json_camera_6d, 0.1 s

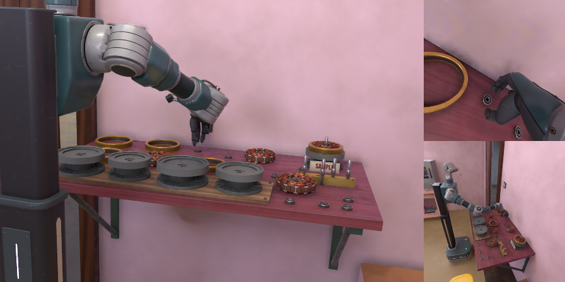R -57 -2 1800, -5 97 23, 30 -20 93, 44, tips 15 17 124, 24 76 125, 6 77 125, -10 40 65, -21 39 59. Base. Camera 478, 4 -97 -24
{"arm": {"position": [-0.057, -0.002, 1.800], "rotation": [-0.953, -0.118, 0.281, 0.300, -0.204, 0.932], "gripper": 0.044, "thumb": [0.015, 0.017, 0.124], "index": [0.024, 0.076, 0.125], "middle": [0.006, 0.077, 0.125], "ring": [-0.010, 0.040, 0.065], "little": [-0.021, 0.039, 0.059]}, "base": [0.000, 0.000, 0.000]}

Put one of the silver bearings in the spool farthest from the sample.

{"arm": {"position": [-0.057, 0.000, 1.802], "rotation": [-0.952, -0.118, 0.281, 0.301, -0.207, 0.931], "gripper": 0.047, "thumb": [0.015, 0.016, 0.124], "index": [0.023, 0.077, 0.125], "middle": [0.006, 0.077, 0.126], "ring": [-0.010, 0.040, 0.066], "little": [-0.021, 0.039, 0.060]}, "base": [0.000, 0.000, 0.000]}
